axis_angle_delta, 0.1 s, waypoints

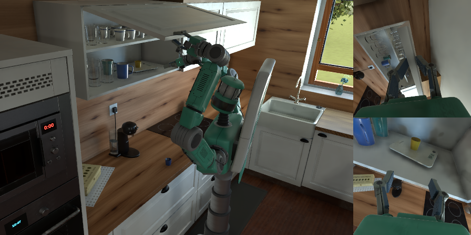R 524 -330 711, 92 -3 -39, -3 -100 0, 79. L 211 359 1015, 94 -29 19, -19 4 98, 20. Base. Camera -251 1578 1211, 31 -86 -39, -93 -36 4

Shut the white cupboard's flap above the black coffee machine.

right position: -1.6 -0.4 -4.7; rotation: 0.31 0.95 0.07 0.5
left position: 1.6 -0.3 -5.6; rotation: -0.16 -0.99 -0.05 6.2; gripper: 0.0
base: 0.0 0.0 0.0
